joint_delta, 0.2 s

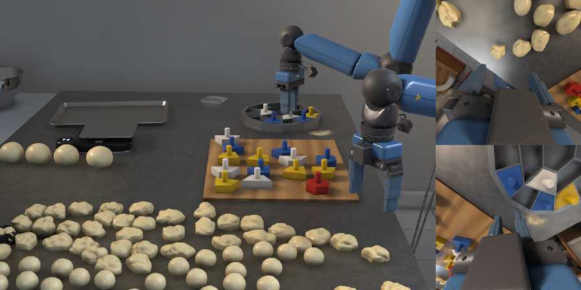R joints 53 6 102 0 -108 13, 312 -527 89, 0 0 -100, -91 -41 0, 30. L joints -4 27 79 0 -105 4, 591 178 122, 0 0 -100, 0 -100 0, 94. Torso joints 721. Base. Camera 1429 1077 644, -45 -83 -33, -88 47 0

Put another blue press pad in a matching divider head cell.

R424482518503499577500 B500500500
